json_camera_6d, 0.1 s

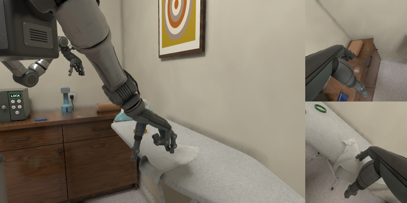R 0 167 668, 1 99 15, 86 -9 50, 114, tips 17 -13 147, 28 124 149, 7 125 149, -12 48 79, -25 47 71. L -560 -204 1495, 1 99 15, -36 14 -92, 114, tips 18 13 147, 25 -124 148, 5 -124 149, -15 -125 145, -33 -123 122. Camera 1205, -1 -99 -15
{"right": {"position": [0.000, 0.167, 0.668], "rotation": [-0.503, -0.122, 0.855, 0.864, -0.086, 0.496], "gripper": 0.114, "thumb": [0.017, -0.013, 0.147], "index": [0.028, 0.124, 0.149], "middle": [0.007, 0.125, 0.149], "ring": [-0.012, 0.048, 0.079], "little": [-0.025, 0.047, 0.071]}, "left": {"position": [-0.560, -0.204, 1.495], "rotation": [0.935, 0.041, -0.353, -0.355, 0.140, -0.924], "gripper": 0.114, "thumb": [0.018, 0.013, 0.147], "index": [0.025, -0.124, 0.148], "middle": [0.005, -0.124, 0.149], "ring": [-0.015, -0.125, 0.145], "little": [-0.033, -0.123, 0.122]}}

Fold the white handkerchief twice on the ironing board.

{"right": {"position": [-0.001, 0.184, 0.674], "rotation": [-0.457, -0.126, 0.880, 0.889, -0.078, 0.451], "gripper": 0.114, "thumb": [0.017, -0.013, 0.147], "index": [0.029, 0.125, 0.148], "middle": [0.007, 0.125, 0.149], "ring": [-0.012, 0.048, 0.078], "little": [-0.025, 0.047, 0.070]}, "left": {"position": [-0.560, -0.204, 1.495], "rotation": [0.935, 0.040, -0.353, -0.355, 0.141, -0.924], "gripper": 0.114, "thumb": [0.018, 0.013, 0.147], "index": [0.025, -0.124, 0.148], "middle": [0.005, -0.124, 0.149], "ring": [-0.015, -0.125, 0.145], "little": [-0.033, -0.123, 0.122]}}
